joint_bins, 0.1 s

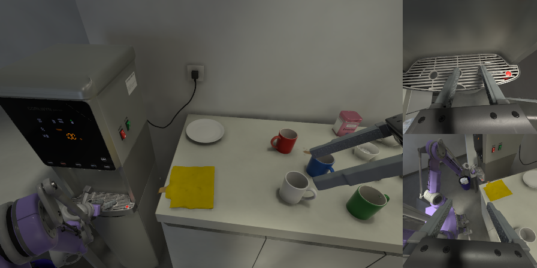R joints 35 -13 55 48 108 86, 267 -159 619, 10 75 -65, 92 -32 -23, 80. L joints 40 39 153 39 55 128, 489 468 61, 71 -3 -71, 0 -100 4, 47. Torso joints 321. Camera 42 8 854, 77 7 -64, 9 -100 0

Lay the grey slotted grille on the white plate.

128 128 128 128 128 128 255 128 128 129 128 128 127 151 128
